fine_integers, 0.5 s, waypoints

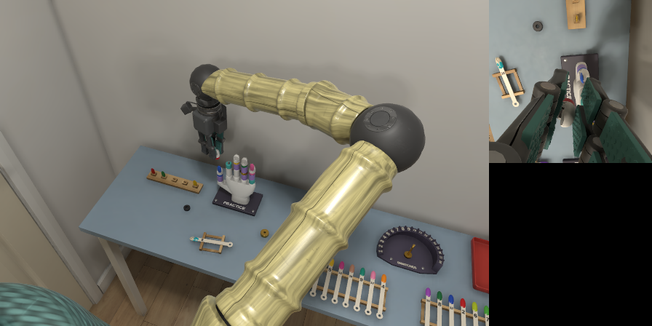R 739 -187 1024, 0 0 -100, 80 -59 0, 17. Base. Camera -42 -338 1824, 67 5 -74, 8 -100 0
73869,-18686,102442,-27999,-14140,9,1682,0,0,0

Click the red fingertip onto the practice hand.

75196,-21711,101169,-24873,-19140,-33,905,-31,1,-3
